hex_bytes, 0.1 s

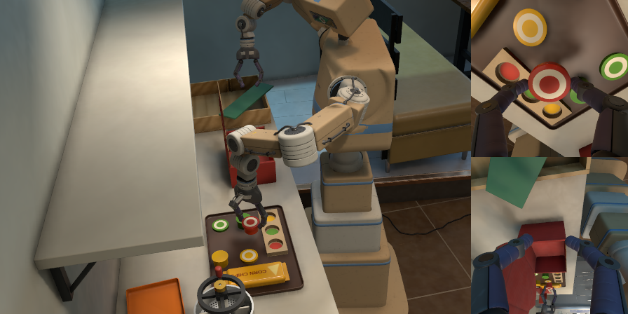R -38 1009 1979, -2 94 -35, 100 0 -6, 42, tips 0 -30 146, 0 29 146. L -60 1141 1293, -1 100 0, -83 -1 55, 51, tips 0 34 146, 0 -34 146. Base. Camera 2049, -5 57 82, 100 9 0

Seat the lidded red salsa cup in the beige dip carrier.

7FB8047FF800800800A8D8008008008008008007F77477FC8077FC69DB56800800800800800800800800800
